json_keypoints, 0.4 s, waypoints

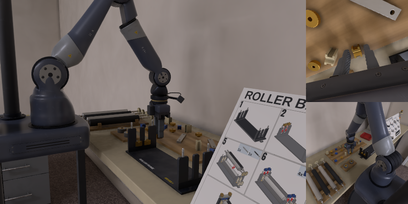R 442 -72 30, 0 0 -100, -16 -99 0, 31. Base. Camera -94 -979 337, 48 86 -17, 87 -49 0
{"arm": {"points": [442.6, -71.8, 149.6, 446.3, -46.3, 29.6, 437.8, -97.0, 29.6]}, "base": [0.0, 0.0, 0.000]}

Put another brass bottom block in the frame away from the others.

{"arm": {"points": [442.5, -71.3, 149.2, 444.3, -57.2, 29.2, 439.7, -85.2, 29.2]}, "base": [0.0, 0.1, 0.000]}
